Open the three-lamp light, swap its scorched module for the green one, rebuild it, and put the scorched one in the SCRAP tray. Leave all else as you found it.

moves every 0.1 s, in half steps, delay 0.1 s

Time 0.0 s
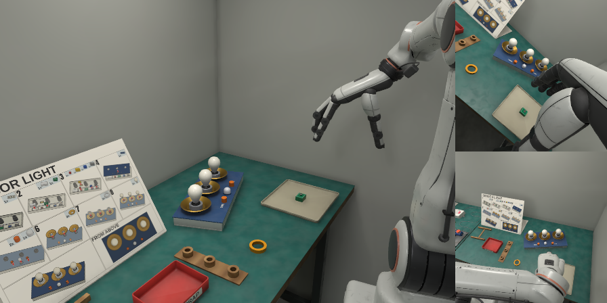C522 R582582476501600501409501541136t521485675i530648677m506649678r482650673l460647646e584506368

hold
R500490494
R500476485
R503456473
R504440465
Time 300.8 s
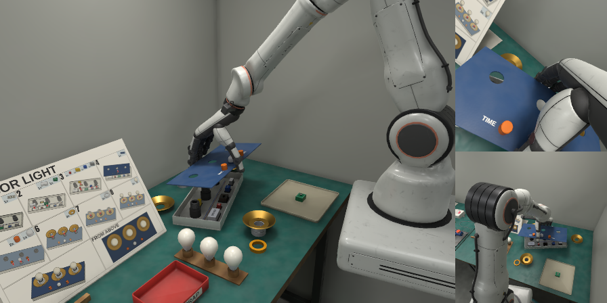C522 R489613499513599492414515548136t521482673i531657673m506649676r482654671l460648645e574477443

R518492477501524498500
R520496478501524498500
R520498478500522500500
R517498479502522501500t498513502
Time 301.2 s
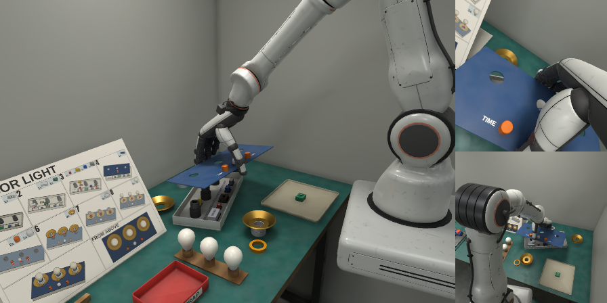C522 R493612494513599490424516563136t521482673i530657673m506649676r482653671l460648645e577475438

R517500479502522501500
R519502480503520499500
R519504480503520499500
R517506479504522502500
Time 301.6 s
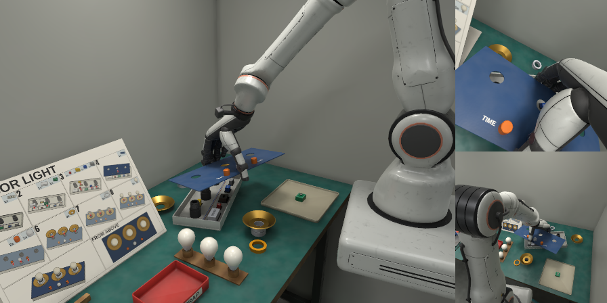C522 R497613490510599489435515575136t522482673i530657673m506649676r482653671l460648645e580474435

R518506477504524502500
R521506476504526502500
R524512473506528502500
R524514469506530502500
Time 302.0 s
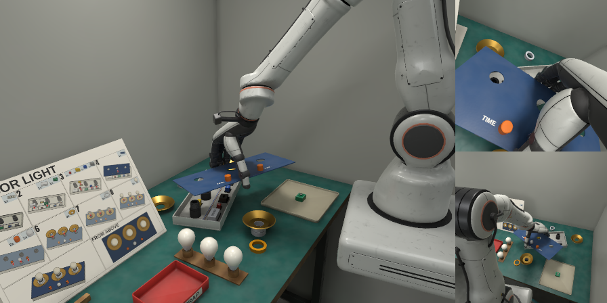C522 R500615484506599490450512586136t522482673i530657673m506649676r482653671l460648645e582473431

R525516467506534500500
R527518466508536501500
R528522464506536500500
R528524464504536500500
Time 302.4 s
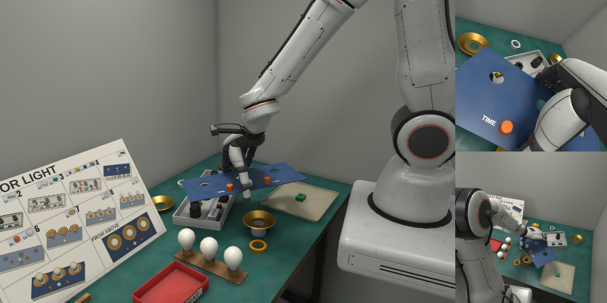C522 R505619477502600494473506596136t522482673i530657673m506649676r482653671l460648645e581473429

R527526466504534500500
R528530464504534500500
R526530468503532499500
R524528473501530498500
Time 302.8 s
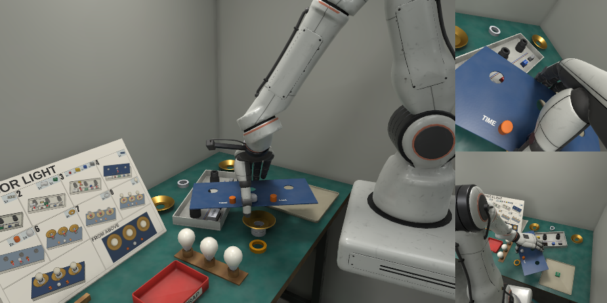C522 R511625470500600499500501600136t522482673i530657673m506649676r482653671l460648645e574475427

R518524477499524497500
R514522482499518497500t498514502i499478506r501492502
R511516489498510499500
R506504496498504499500
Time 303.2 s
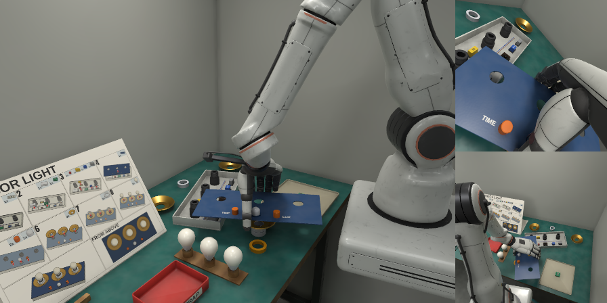C522 R515631465500600500519500598136t522482673i530656673m506649676r482653671l460648645e566478425

Ri499480506
hold
hold
R501506503500500504500i500477507r501493502
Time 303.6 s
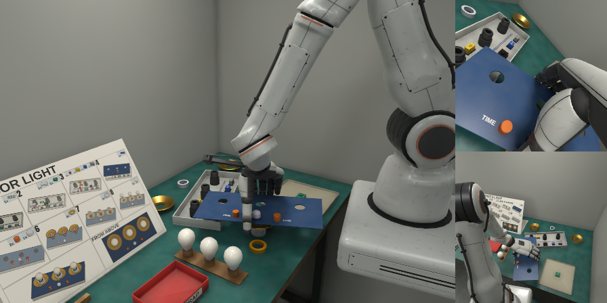C522 R516632464501600500521500598136t522482673i530657673m506649676r482653671l460648645e565478425

R501516503503500508500
R502522501
R503520499i499478506m500497501
R503518499
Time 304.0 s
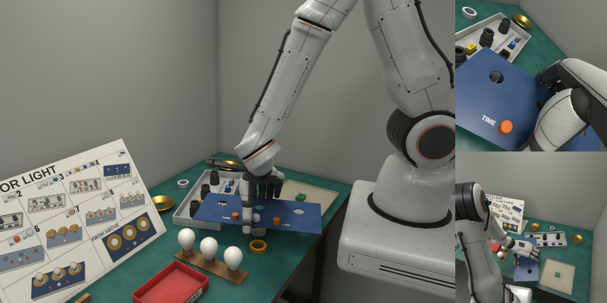C522 R515636464497600501521500598136t522482673i531657673m506649676r483653671l460648645e562479425

R502514501
R502510501
R502508501
hold
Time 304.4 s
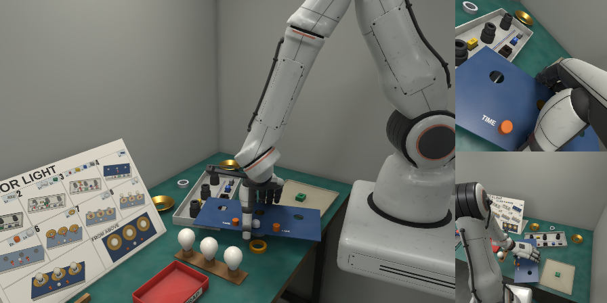C522 R515640464497600501521500598136t522482673i530656673m506649677r483653671l460648645e558481426

R502498501
hold
hold
R502500501499500502500t497510502i500485505m500498500r500495502
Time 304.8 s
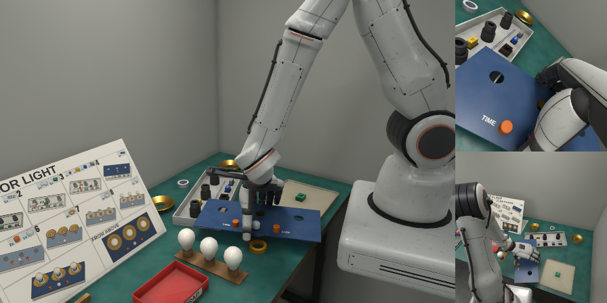C522 R515641464497600501521499598136t522482673i530656673m506649677r483653671l460648645e557482426

Rt499503501i500496502m500499500r500499501
Rt500499500i500501500m500501500r500501500l500501500
Rt500499499i500501499m500502499r500501499l500502499
Rt500499499i500500499m500502499r500501498l500502498
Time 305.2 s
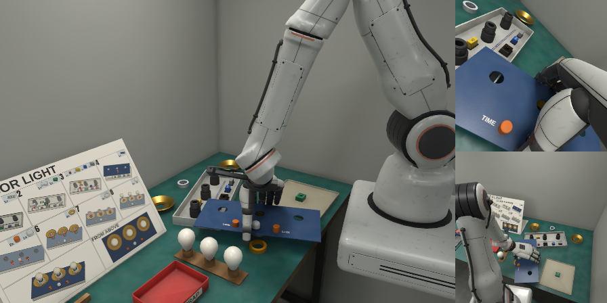C522 R515641464496600501521500598136t522480673i531659672m506650676r483654671l460648645e557482426

Rt500498498i500501498m500503498r500502498l500503498
Rt500494496i500505496m500508495r500508495l500509494
Rt498492495i499506496m500510494r500509494l500511492
Rt498494497i499503498l500510493
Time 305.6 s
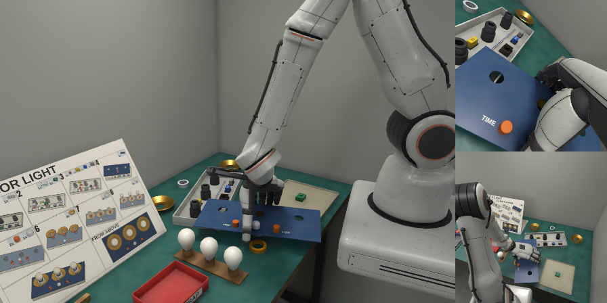C522 R515641464497600501521500598136t523475669i531662669m506657672r482660667l460653642e557482426

Rt499497499m500504498r500502498
R502494501
R502476501m500501500
R503458499i500499500
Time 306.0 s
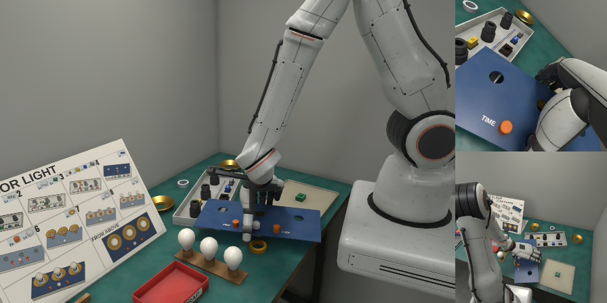C522 R515640464497600501521500598136t521470667i530664668m506662669r482664664l460659638e557482426

R503452499
R502458501
R500476500
hold
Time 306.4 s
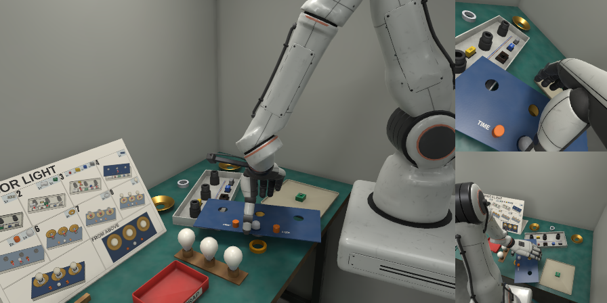C522 R515631464496600501521500598136t521470667i530663668m505663669r482664664l460659638e567477425

hold
hold
R502498501
hold
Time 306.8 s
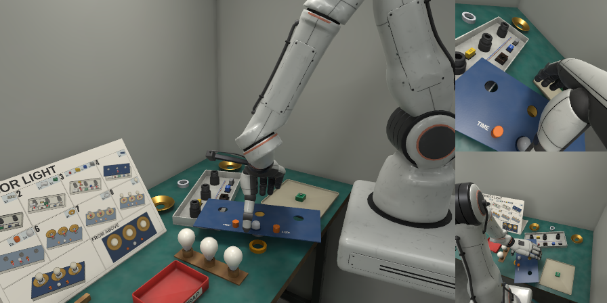C522 R515630464497600501521500598136t521470667i530663668m505663669r482664664l460659638e568477425

Ri500499501
Rt500503502i501496503m501498501r500488503l499500500
Rt500508505i503491507m502494504r499451501l501471513
Rt502513507i503487508m503489507r502403466l506422506
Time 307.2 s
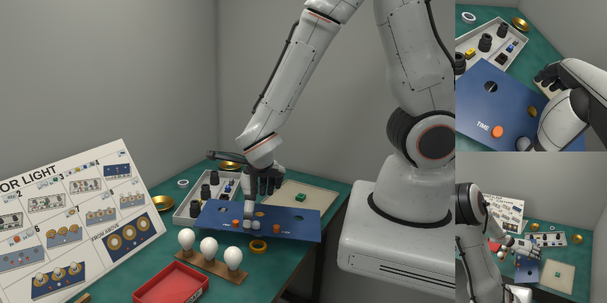C522 R515630464496600501521500598136t521471668i530660670m506662670r482655666l460657639e568477425

Rt501512506i503489506m502489507r503413440l510403466
Rt500507503i501494502r503454435l507436437
Rr502490464l504478446
Rr501499487l501498480
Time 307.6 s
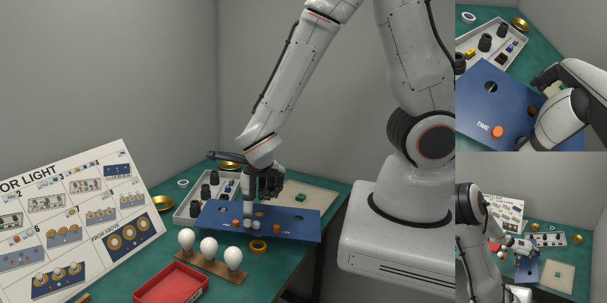C522 R515630464496600501521500598136t522484675i533646678m508650678r485557602l469555599e568477425

Rr501500497l501500497
Rr500500498l501500497
Rr500500498l501500497
hold
Rl500501498
